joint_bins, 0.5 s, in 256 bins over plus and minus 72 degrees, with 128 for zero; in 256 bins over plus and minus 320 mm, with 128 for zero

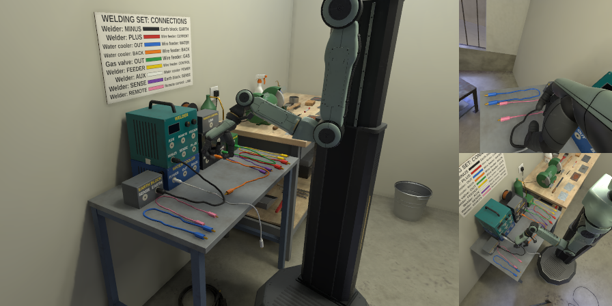R joints 72 -6 118 30 -87 -29, 320 -323 1001, 12 17 -98, 83 -56 0, 15, tips 22 33 128, 23 80 130, 8 53 90, -13 49 79. Torso joints 826. Base. Camera 1125 482 1480, -68 -63 -37, -68 73 0

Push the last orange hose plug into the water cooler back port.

128 128 127 128 129 127 33 128 128 128 128 128 128 128 128 128 128 128 128 121 128 128 128
